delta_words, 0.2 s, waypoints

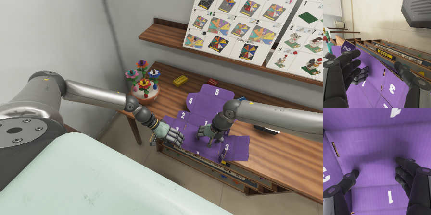R 264 719 302, 1 100 8, -91 -2 41, 81, tips 0 -50 145, 23 48 146, 0 49 147, -23 49 147. L 68 676 262, 67 67 -31, -62 74 27, 74, tips 0 48 145, 23 -44 147, 0 -44 147, -23 -44 147. Base. Camera 1500, 0 81 58, 100 0 0

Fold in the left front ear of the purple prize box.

R right 1 down 11 near 1 tipright 1 open 4t500496500i500511501m500500500r500500500 L right 21 up 13 away 22 tipleft 1 close 1t500498500i500502500m500502500r500502500 B500500500
